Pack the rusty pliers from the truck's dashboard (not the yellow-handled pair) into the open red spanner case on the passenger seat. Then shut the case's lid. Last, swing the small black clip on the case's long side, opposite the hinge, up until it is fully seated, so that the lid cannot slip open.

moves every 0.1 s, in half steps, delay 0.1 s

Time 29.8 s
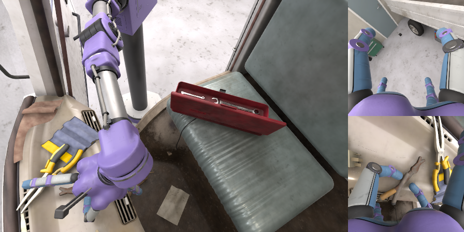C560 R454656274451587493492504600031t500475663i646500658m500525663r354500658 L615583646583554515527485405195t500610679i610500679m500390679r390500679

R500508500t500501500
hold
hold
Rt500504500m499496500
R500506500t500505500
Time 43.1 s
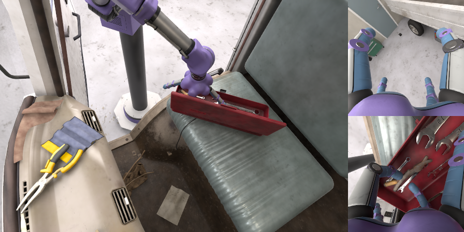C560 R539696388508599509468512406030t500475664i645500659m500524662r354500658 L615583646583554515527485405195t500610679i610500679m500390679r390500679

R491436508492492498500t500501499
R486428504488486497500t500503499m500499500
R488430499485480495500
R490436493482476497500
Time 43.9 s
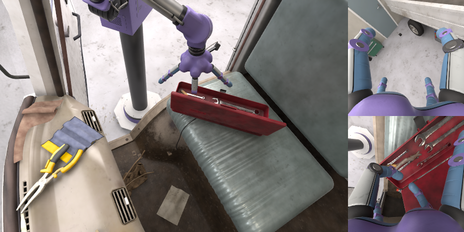C560 R535671386513599493492494401028t500476663i644500659m500524663r354500658 L615583646583554515527485405195t500610679i610500679m500390679r390500679

R499494498498496499500
hold
hold
hold
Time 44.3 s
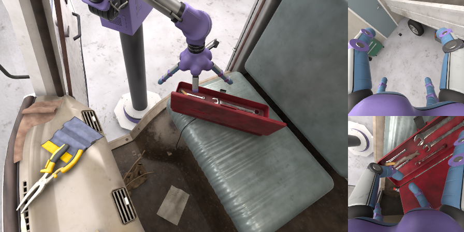C560 R535669385514599491495492400028t500476663i644500659m500524663r354500658 L615583646583554515527485405195t500610679i610500679m500390679r390500679

R497482495496494501500t500491500m500508500
R496462486491486502500
R490446478485480500500
R486440469483478501500
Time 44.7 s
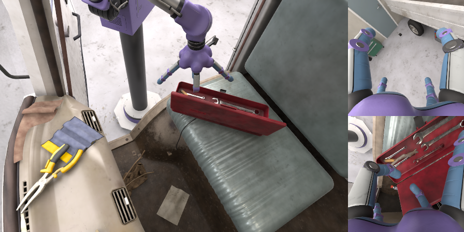C560 R534664383514598488502488401042t500469663i644500659m500530663r354500658 L615583646583554515527485405195t500610679i610500679m500390679r390500679

R482444455483484509500
R478454441483490516500
R478470433484498518500
R476484432486502521500
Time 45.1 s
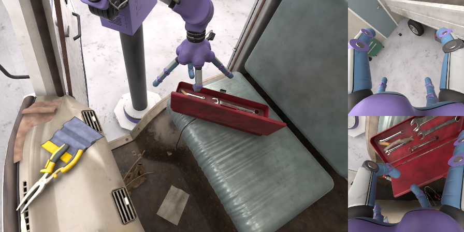C560 R530653373510597478514476404045t500467663i644500659m500532663r354500658 L615583646583554515527485405195t500610679i610500679m500390679r390500679

R480502442487504521500
R485516452489504517500
R491530466490502514500
R495538482493502510500
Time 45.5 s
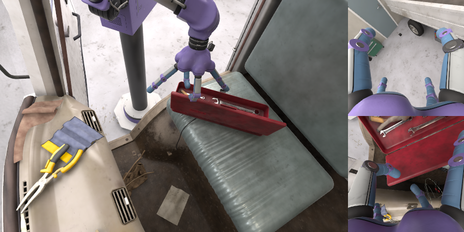C560 R526654361497595470516471406045t500467663i644500659m500532663r354500658 L615583646583554515527485405195t500610679i610500679m500390679r390500679

R499540496496502507500
R501536502
R501530511
R504524516501500498500
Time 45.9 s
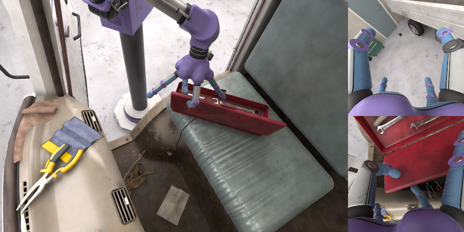C560 R526662360493594468516469406045t500467663i644500659m500532663r354500658 L615583646583554515527485405195t500610679i610500679m500390679r390500679

R505510525502498494500
R508500529503496490500
R508494536503496488500
R511496541504496487500
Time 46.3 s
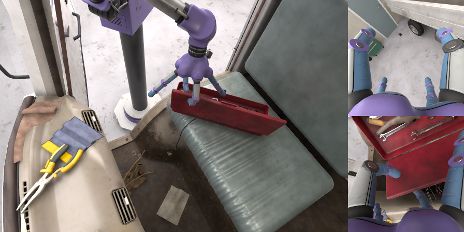C560 R527663365498595469516469406046t500467663i644500659m500533663r354500658 L615583646583554515527485405195t500610679i610500679m500390679r390500679

R512500545503496484500
R511504547503494482500
R512512551503492482500
R514518552502492480500m500499499
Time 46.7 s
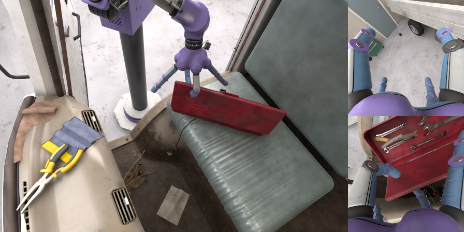C560 R530664375510595470516469406046t500467663i644500659m500533663r354500658 L615583646583554515527485405195t500610679i610500679m500390679r390500679

R513524554500490479500
R514530552497490480500
R514538546495490482500
R513542541495492482500
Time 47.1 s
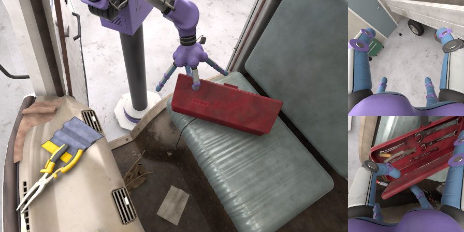C560 R533669386524592470517465408045t500467663i644500659m500532662r354500658 L615583646583554515527485405195t500610679i610500679m500390679r390500679

R508542536494492484500
R506542529494492486500t500501499
R505540525494494486500
R504538520493494488500
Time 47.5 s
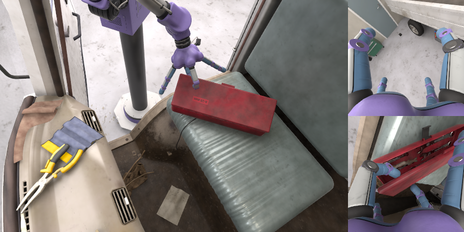C560 R535678393536587467518459411045t500467663i644500659m500532662r354500658 L615583646583554515527485405195t500610679i610500679m500390679r390500679

R502534515493494489500
R503532511492496491500
R502526509494498492500t500501499
R502520509496498493500
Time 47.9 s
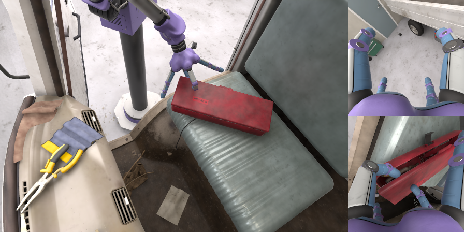C560 R536685395543583464518453414045t500467663i644500659m500532662r354500658 L615583646583554515527485405195t500610679i610500679m500390679r390500679

R501514511500498494500
R503512511502496494500
R503510511t500501500
R502510513501498496500t500500501i501500499m500498500
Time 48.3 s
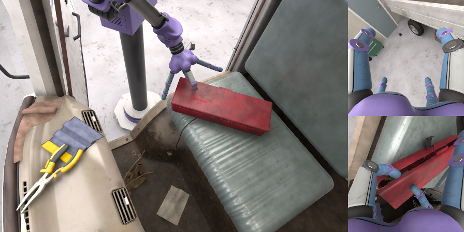C560 R537688398547580464517452414044t500468662i644500659m500532662r354500658 L615583646583554515527485405195t500610679i610500679m500390679r390500679

R504508514501498496500t500502499i499500501m500495499r505500504
R504506514504496495500t500504497i495500504m501491496r507500506
R502506515i491500507m501493497r508500506
R502506515505496497500t500502498i491500507m500496499r508500506
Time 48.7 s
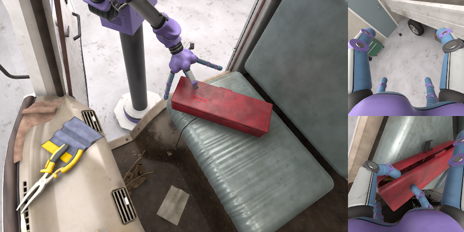C560 R538689400551579465517451414042t500469663i641500662m500531661r359500662 L615583646583554515527485405195t500610679i610500679m500390679r390500679

R502506515t500500499i492500506m499499501r508500506
R500506508504498499500i494500504m499500502r508500505
Rt500499499i498500501m499501503r507500505
Ri501500499r501500501
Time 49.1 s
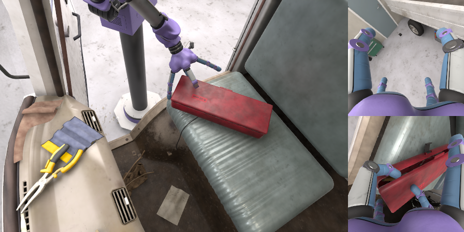C560 R538689401552578466517452414042t500469663i631500669m501530660r369500669 L615583646583554515527485405195t500610679i610500679m500390679r390500679

Ri503500498r496500498
Rt500501500i506500495m500507498r494500495
Ri506500495r494500495
Ri506500495m500514506r494500495
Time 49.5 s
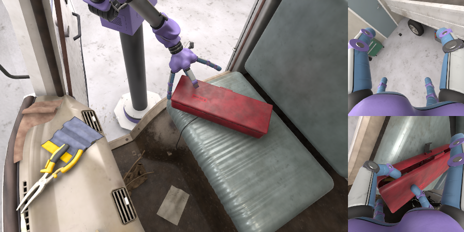C560 R538689401552578466517452414043t500470662i635500666m501533659r366500667 L615583646583554515527485405195t500610679i610500679m500390679r390500679

Rt500498501i505500495m499514506r495500495
Ri504500496m499514505r495500495
R499500502m499515505r497500497
Ri500500499m500515504r499500498
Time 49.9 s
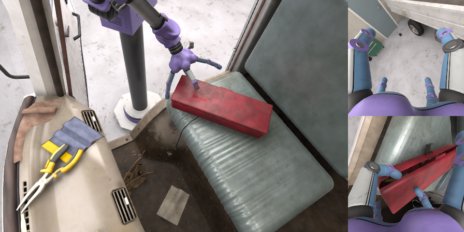C560 R538689402552579467518453414057t500472661i641500661m500548664r360500661 L615583646583554515527485405195t500610679i610500679m500390679r390500679

Rm500515503
Rm500515502
Rm500516502
Rm500516501
